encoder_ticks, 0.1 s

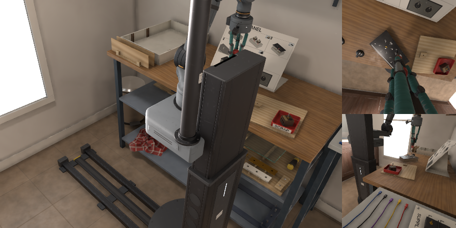R joints 41 51 15 100 -22 77 -84, 168 -436 1078, 0 -1 -100, -49 -87 0, 31. Torso joints 791. Base. Camera -543 791 1745, 54 -59 -60, -72 -70 5
2517,2623,2214,3185,1802,2924,1087,31,791,0,0,2048

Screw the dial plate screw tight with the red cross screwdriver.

2481,2669,2232,3173,1803,2916,1382,0,791,0,0,2048
